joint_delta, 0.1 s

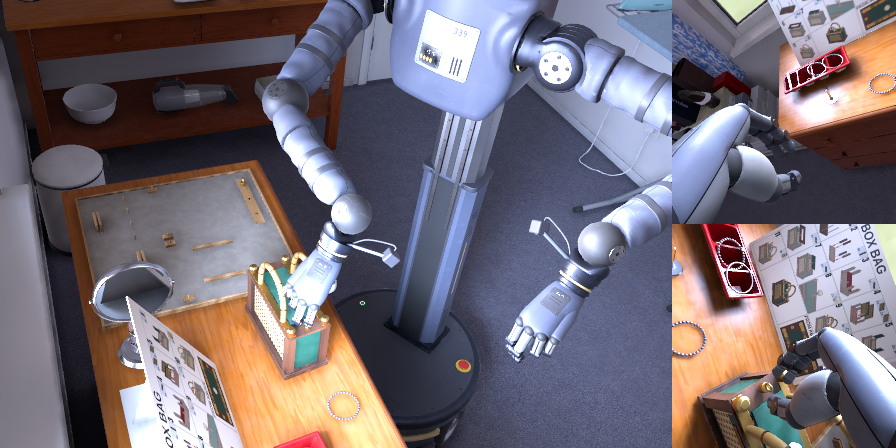R joints 59 2 -84 68 27 -75 62, 579 51 176, -7 -19 -98, 99 13 -10, 19, tips 15 30 124, 24 64 125, 6 64 125, -10 40 66, -21 39 60. L joints 0 88 -23 112 64 -34 24, 461 420 272, 0 0 -100, -98 17 0, 21, tips 15 -29 125, 24 -65 125, 6 -65 125, -10 -40 66, -21 -39 59. Torso joints 898. Base. Camera 1312 550 1202, -63 -40 -67, -60 79 9

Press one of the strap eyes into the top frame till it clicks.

R486492513500462466586499t500500500i500500500m500500500r500500499l500500499 L500500500500500501500501t500500500i500500500m500500500r500500500l500500500
